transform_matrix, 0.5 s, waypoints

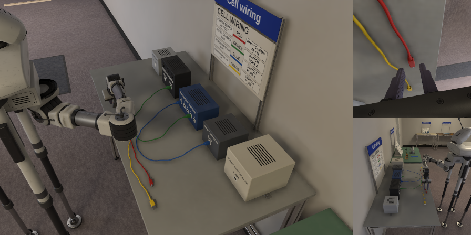R 541 218 45, 0 50 -87, -100 -2 -1, 30. Base. Camera 376 -1055 999, 29 70 -66, 92 -38 0
matrix: 0.026 -1.000 -0.003 0.541 -0.865 -0.024 0.502 0.218 -0.502 -0.011 -0.865 0.045; gripper: 0.030
base: 0.000 0.000 0.000

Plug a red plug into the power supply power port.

matrix: 0.033 -0.999 -0.008 0.542 -0.864 -0.033 0.503 0.229 -0.502 -0.010 -0.865 0.018
base: 0.000 0.000 -0.001
